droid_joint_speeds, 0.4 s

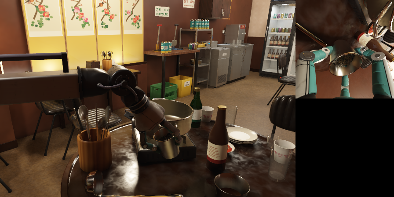R joints -66 150 174 0 -55 0, 420 827 178, 23 52 -82, 34 75 57, 54, tips 0 -40 146, 28 18 145, -28 17 145. Torso joints 645. Camera 821 360 513, -69 66 -31, 69 73 0

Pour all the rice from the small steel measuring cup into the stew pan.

[-0.02, -0.038, -0.039, 0.05, 0.55, 0.06, 0.72, 0.000, 0.000, 0.000, 0.000, 0.000, 0.000, 0.000, 0.000, 0.000, 0.000]
